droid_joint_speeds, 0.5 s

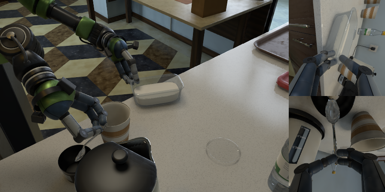R joints -9 -36 124 -58 -57 -54, 393 -262 139, 71 2 -71, -13 99 -11, 0, tips 0 -8 129, 12 8 131, -12 8 130. L joints -4 -23 87 122 -54 50, 406 42 59, 56 -62 -55, 37 -40 84, 5, tips 0 14 146, 12 -12 146, -12 -5 146. Torso joints 836. Camera 544 -625 534, -12 77 -63, 99 14 -2

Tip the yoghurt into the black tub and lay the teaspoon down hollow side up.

[0.00, 0.00, 0.00, 0.00, 0.00, 0.00, 1.00, 0.000, 0.000, 0.000, 0.000, 0.000, 0.000, 0.000, 0.000, 0.000, 0.00, 0.00, 0.00, 0.00, 0.00, 0.00, 1.00, 0.000, 0.000, 0.000, 0.000, 0.000, 0.000, 0.000, 0.000, 0.000, 0.000]
